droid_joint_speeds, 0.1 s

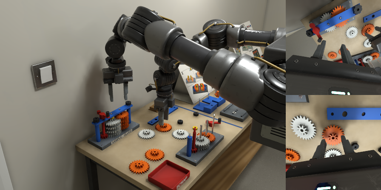R joints 92 -2 -116 68 -66 12 -31, 575 -37 843, 0 0 -100, 22 -97 -1, 45. L joints 108 3 -126 55 -71 34 104, 660 154 1003, 0 0 -100, -61 -80 0, 45. Torso joints 731. Base. Camera -69 867 1487, 58 -69 -42, -77 -64 -2

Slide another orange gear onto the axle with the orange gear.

[-0.11, -0.03, -0.05, -0.10, 0.06, -0.04, -0.05, 0.59, 0.00, 0.01, 0.01, 0.01, 0.00, -0.01, 0.01, 0.59, 0.001, 0.000, 0.000, 0.00]
